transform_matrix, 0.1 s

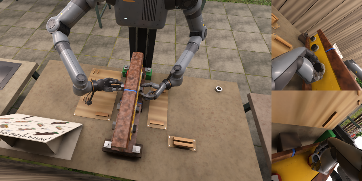R 431 -63 113, 0 100 1, -82 0 -57, 30, tips 16 23 123, 25 69 124, 6 70 124, -13 42 57. L 432 64 116, 0 -100 -1, -98 0 18, 29, tips 17 -22 123, 25 -68 124, 6 -68 124, -14 -42 56. Base. Camera 840 87 795, -51 -8 -86, -15 99 0
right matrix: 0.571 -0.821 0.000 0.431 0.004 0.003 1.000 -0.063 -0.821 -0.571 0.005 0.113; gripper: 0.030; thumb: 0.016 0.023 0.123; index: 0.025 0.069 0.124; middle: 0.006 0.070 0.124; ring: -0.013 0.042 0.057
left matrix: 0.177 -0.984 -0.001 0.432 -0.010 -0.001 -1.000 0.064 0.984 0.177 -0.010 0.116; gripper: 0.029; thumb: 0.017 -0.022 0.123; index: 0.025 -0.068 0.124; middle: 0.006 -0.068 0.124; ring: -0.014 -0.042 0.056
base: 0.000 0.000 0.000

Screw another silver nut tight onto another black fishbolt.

right matrix: 0.299 -0.954 0.011 0.434 0.004 0.013 1.000 -0.063 -0.954 -0.299 0.008 0.110; gripper: 0.015; thumb: 0.022 0.056 0.112; index: 0.025 0.053 0.119; middle: 0.006 0.054 0.118
left matrix: -0.135 -0.991 -0.007 0.430 -0.009 0.008 -1.000 0.064 0.991 -0.135 -0.010 0.116; gripper: 0.014; thumb: 0.018 -0.044 0.117; index: 0.024 -0.059 0.122; middle: 0.006 -0.055 0.119; ring: -0.013 -0.042 0.056
